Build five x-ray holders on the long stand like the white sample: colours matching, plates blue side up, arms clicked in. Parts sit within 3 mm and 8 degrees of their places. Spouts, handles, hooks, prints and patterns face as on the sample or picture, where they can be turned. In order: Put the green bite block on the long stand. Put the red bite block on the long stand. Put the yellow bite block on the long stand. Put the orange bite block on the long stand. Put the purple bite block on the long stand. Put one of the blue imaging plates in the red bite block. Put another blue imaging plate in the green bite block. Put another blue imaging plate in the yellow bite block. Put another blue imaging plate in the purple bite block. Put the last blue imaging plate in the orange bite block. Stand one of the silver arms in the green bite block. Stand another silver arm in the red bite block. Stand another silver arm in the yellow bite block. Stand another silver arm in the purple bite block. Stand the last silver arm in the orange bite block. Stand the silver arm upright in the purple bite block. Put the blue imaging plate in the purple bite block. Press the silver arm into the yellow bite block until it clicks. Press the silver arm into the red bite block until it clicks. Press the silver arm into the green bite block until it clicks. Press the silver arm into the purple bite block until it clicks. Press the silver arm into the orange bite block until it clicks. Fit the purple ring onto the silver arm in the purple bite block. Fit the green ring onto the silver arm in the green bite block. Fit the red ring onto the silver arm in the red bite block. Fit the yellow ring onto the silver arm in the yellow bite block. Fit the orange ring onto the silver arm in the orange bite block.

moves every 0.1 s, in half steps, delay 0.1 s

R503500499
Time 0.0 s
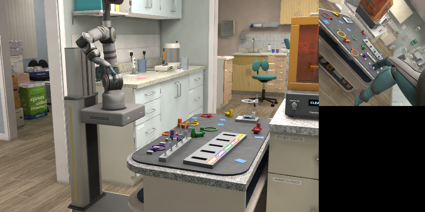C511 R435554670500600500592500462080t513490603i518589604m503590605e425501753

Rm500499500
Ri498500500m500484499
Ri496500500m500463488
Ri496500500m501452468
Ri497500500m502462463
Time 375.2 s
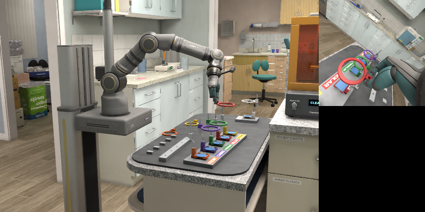C511 R560576634514599492453500412003t513528604i513549605m505538553e488511664

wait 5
R500500500
hold
hold
R497504501499502497500
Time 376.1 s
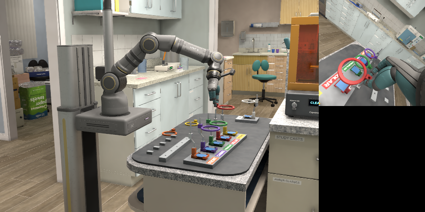C511 R560577634514599492453500412003t513528604i513549605m505538553e488511664

R495508503497502497500
R495514503497502497500
R497518501
R500520500
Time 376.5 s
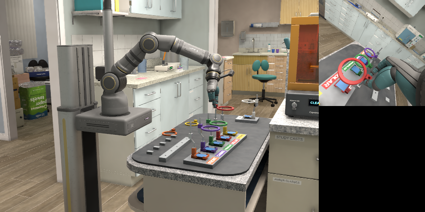C511 R560579634516598491452499412003t513528604i513549605m505538553e488510664

R501518498
R499514497
hold
hold
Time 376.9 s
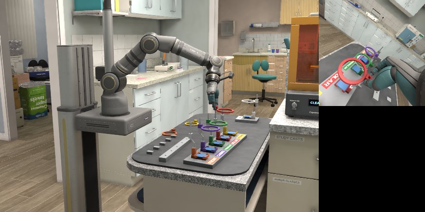C511 R560581634516598490452499412003t513528604i513549605m505538553e488511664

hold
R500510500501500498500
R500514500499500496500
R500516500499500496500
R501516498499500496500
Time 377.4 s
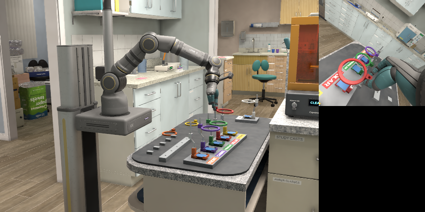C511 R560582634518598490452500412003t513528604i513549605m505538553e488510664

R501514498
hold
hold
hold
R503518499
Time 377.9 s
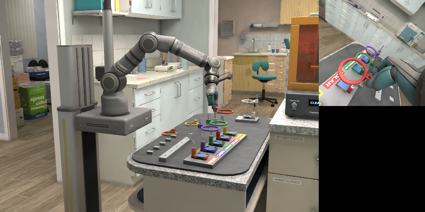C511 R560583634520597490452500412003t513528604i513549605m505538553e487510664

R501526498499498502500
R501532498
R501530498
hold
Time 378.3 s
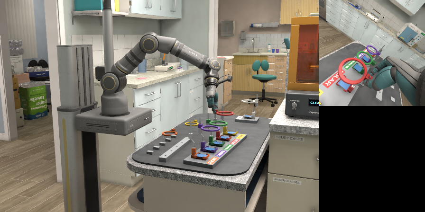C511 R560586634519597489453500412003t513528604i513549605m505538553e488511664

hold
hold
hold
R501520498504500501500
R501530498503498503500
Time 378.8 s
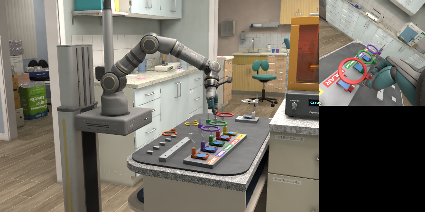C511 R560587634519598489453500412003t513528604i513549605m505538553e489511664

R501536498503498503500
R503534497
hold
R501516498
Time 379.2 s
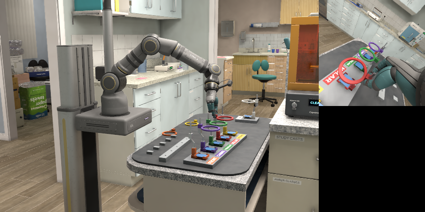C511 R560591634518598491454500411003t513528604i513549605m505538553e490513664

hold
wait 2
R503506499
R503502499
hold
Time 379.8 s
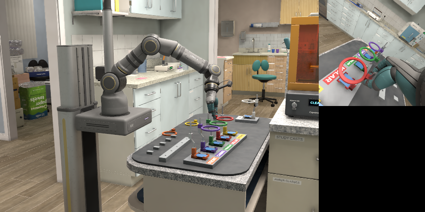C511 R560591634519598491454500411003t513528604i513549605m505538553e490513664

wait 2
Rt500507498i501494498
Rt499500500i500499500
Rt500499500i500501500
Rt500498500i500501500
Rt501498500i500502500
Rt500497500i499503500
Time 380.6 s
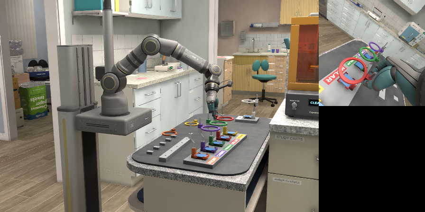C511 R560591634518598491454500411006t513526604i513551605m505538553e490513664

R499500497t500493500i500508500m500498503
Rt500495500m500499503
Rt500497500i500505500m500499506
Rm500500505
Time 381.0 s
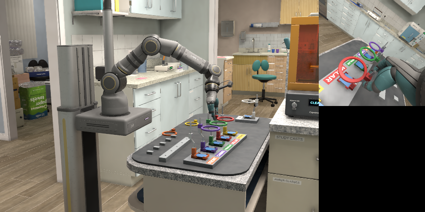C511 R560592634518598491454500411014t513520605i513558605m505537555e490513664

Rm500500505
Rm500500504
R500488500m500500502
R500466500m500500502
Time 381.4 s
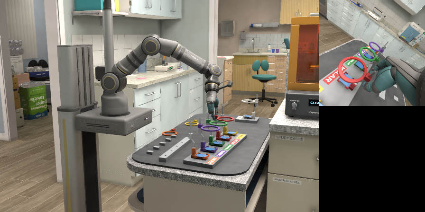C511 R560591634518598491454500411015t513520605i513558605m505537561e490513664

R500442500
R499426497
R501426504497496501500
R506434514492490504500
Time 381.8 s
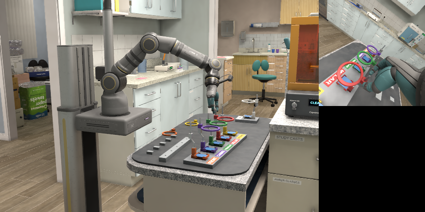C511 R560581634518598491454500411015t513520605i513558605m505536562e487509665

R511448533487480507500
R515456547481470509500
R515464557479462508500
R513470565481458509500
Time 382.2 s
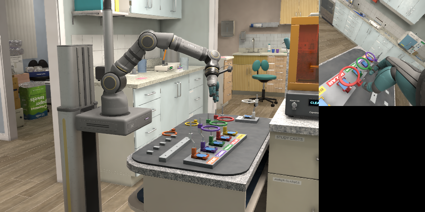C511 R561573639516598486464493407015t513520605i513558605m505536562e485507668

R509480572487458507500e481482519
R503492578492456506500
R495504582501456504500
R487516586506456506500
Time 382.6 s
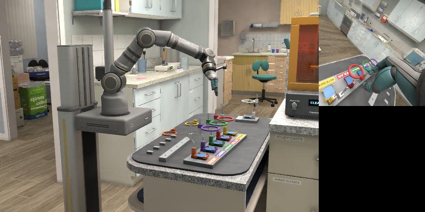C511 R563569654517597481493482402015t513520605i513558605m505536562e481503673

R483528587513456506500
R481538588517458507500
R476546589518458510500
R475554593520460510500
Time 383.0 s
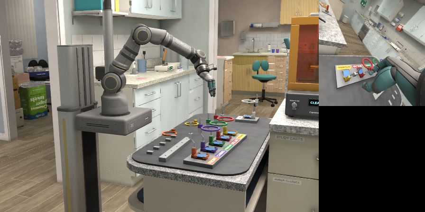C511 R560574670516598493521489403015t513520605i513558605m505536562e476500675

R472560594519458512500
R472566596517458512500
R471568600515458511500
R471572604512458508500
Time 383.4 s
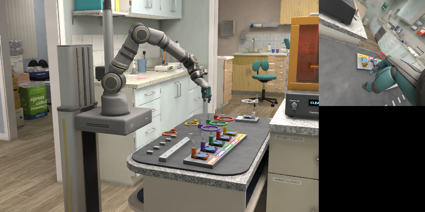C511 R555585689509599507546502411015t513520605i513558605m505536562e476500677

R473572607509458505500
R475574607504456499500e533522521
R475572607502458494500
R477570606499458489500
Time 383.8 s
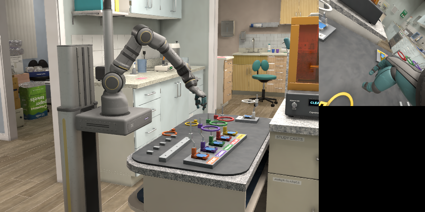C511 R551597706504599512565507425015t513520605i513558605m505536562e479502680

R479560592497464489500
R484546570497472489500
R490530545500482494500
hold
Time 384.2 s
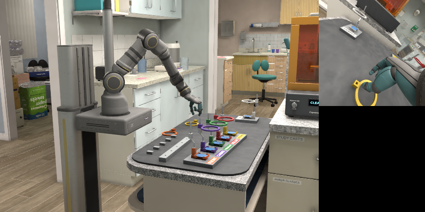C511 R547609724508599512582500443015t513520605i513558605m505536562e486508688

hold
R501498498501500498500
hold
hold
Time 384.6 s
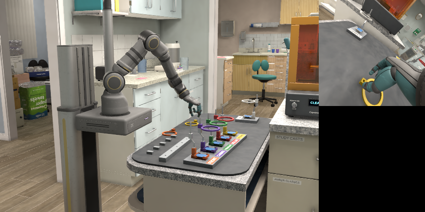C511 R546610726509599513583500445015t513520605i513558605m505536562e486509688

hold
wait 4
R501518496500498500500
R502536494
R501544496
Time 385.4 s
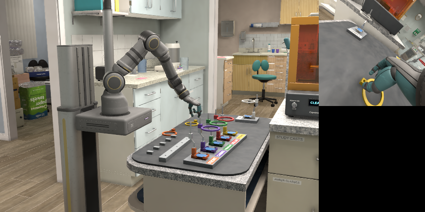C511 R547613726509599513584500445015t513520605i513558605m505536562e487510689

R501536498
R501522498502500501500
hold
hold
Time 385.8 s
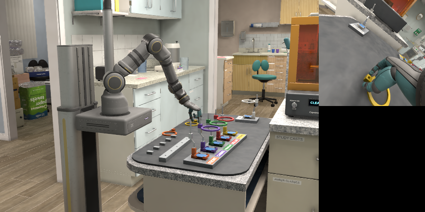C511 R547618726508599513584500445015t513520605i513558605m505536562e490513690

hold
Rt500503500i500497500
Rt500505500i500495500
Ri500495500
Rt499505500i500494500
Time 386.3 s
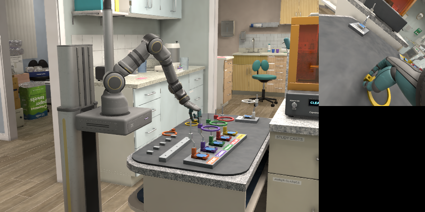C511 R547618726508599513584500445009t513524605i513555606m505536562e490513690

Rt499504500i500494500
Rt499504500i500494500
Rt500505500
Rt501504499i501496499
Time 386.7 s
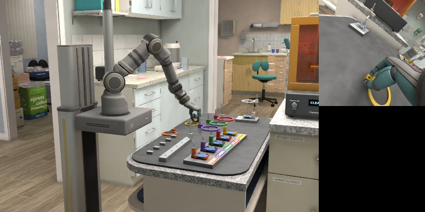C511 R547618726508599513584500445004t512526605i513550606m505537562e490513690

Rt501509497i501491496m500500498
Rt502513495i503486494m500500497
R499498497t501513495
R499486497t501514495i502486495m500500497
R501472496499496502500m500500497
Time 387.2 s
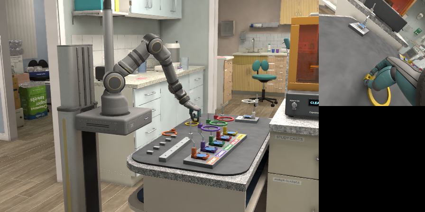C511 R547618726508599513584500445002t513528604i514549605m506537560e489512690

R503464490495490509500
R505462483493482517500
R507460477489474522500m500500497
R508456473488468526500
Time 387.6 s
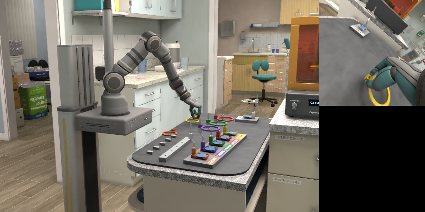C511 R547612724501599510587504452002t513528604i513549605m506537557e487509686

R509450471486466525500
R507444471486464525500t502514496m500500498
R506438466484462524500
R503430463485460522500
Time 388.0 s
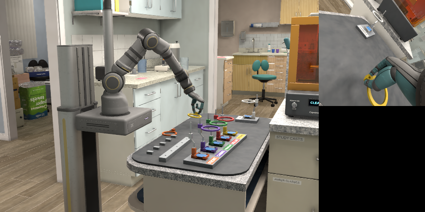C511 R548603719485599500594515470003t513528604i513549605m506537554e484505679

R501418456487458521500m500501499e472480456
R500408452490458518500e464478453
R500398446495458515500
R500394439501460511500
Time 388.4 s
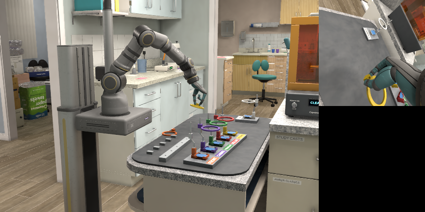C511 R548588711474596487597525493003t513528604i513549605m506538553e478501671

R501396431508462507500
R504404426511462504500
R512418422515464500500
R516434421517464499500
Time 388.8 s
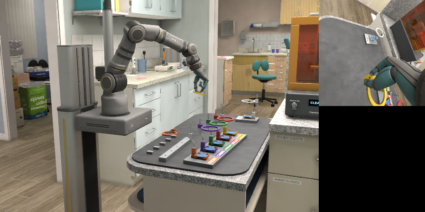C511 R548570699474596486594528518003t513528604i513549605m506538553e467497664

R523454419518464497500
R527470420518462495500e504524426
R531486422518462495500
R533496422518462495500
